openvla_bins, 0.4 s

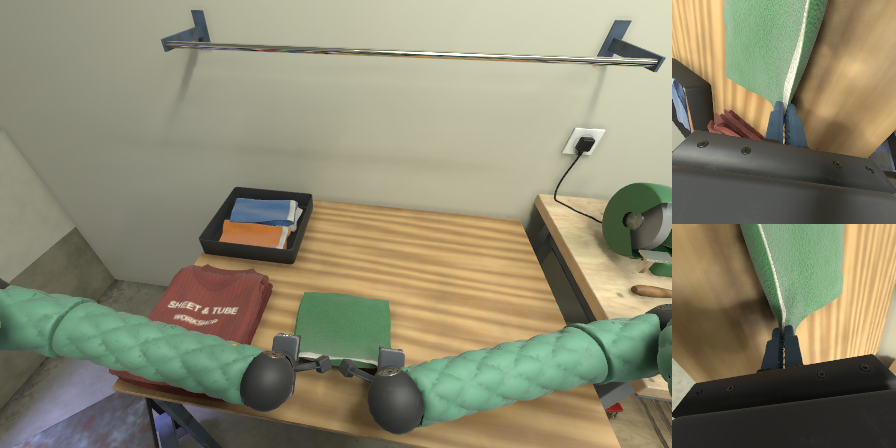R 111 321 683, 8 22 97, 12 -97 21, 4. L -95 301 705, 8 22 97, -11 97 -21, 4. Base. Head 0 41. Camera 1531, 0 -75 -66

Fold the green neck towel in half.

126 151 132 138 129 127 0 126 151 133 140 129 127 0 128 128 128 128 128
